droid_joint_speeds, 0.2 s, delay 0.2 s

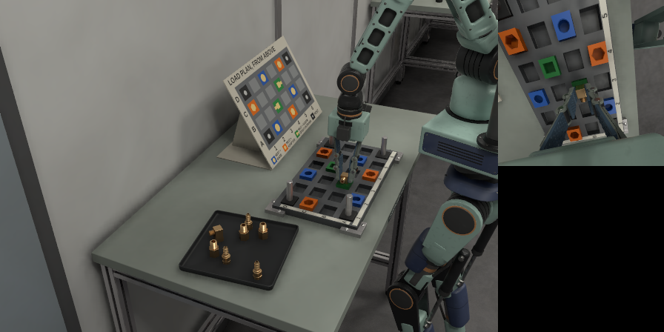R joints -75 30 -25 132 30 24 99, 246 280 57, 1 -1 -100, -96 -27 0, 21. Torso joints 433. Base. Camera -430 1372 871, 59 -62 -53, -74 -67 -4

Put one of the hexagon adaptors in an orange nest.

[-0.07, -0.07, -0.08, 0.01, -0.06, 0.07, 0.05, 0.75, 0.001, 0.000, 0.000, 0.00]
